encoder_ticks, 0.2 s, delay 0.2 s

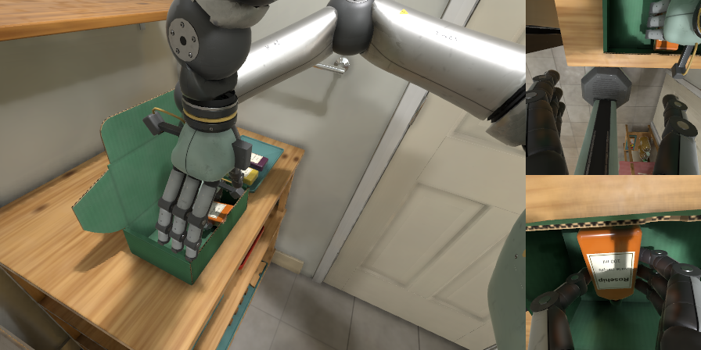R joints 102 20 -123 83 -67 12 59, 589 -175 43, 0 -10 -99, -6 99 -10, 52, tips 0 -35 144, 23 35 147, 0 34 146, -23 34 146. L joints 122 3 -109 94 -70 31 -89, 484 -43 234, 0 0 -100, 0 -100 0, 126, tips 0 76 145, 23 -74 147, 0 -74 147, -23 -74 147. Torso joints 707. Base. Camera 327 171 522, 28 -72 -63, -88 -45 13
3203,2272,646,2988,1280,2180,2715,52,0,-35,144,23,35,147,0,34,146,-23,34,146,3441,2083,808,3123,1247,2399,1040,126,0,76,145,23,-74,147,0,-74,147,-23,-74,147,707,0,0,2048

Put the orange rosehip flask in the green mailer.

3193,2264,627,2980,1305,2175,2719,54,0,-36,144,23,36,147,0,36,146,-23,35,147,3441,2082,808,3122,1247,2400,1039,126,0,76,145,23,-74,147,0,-74,147,-23,-74,147,707,0,0,2048
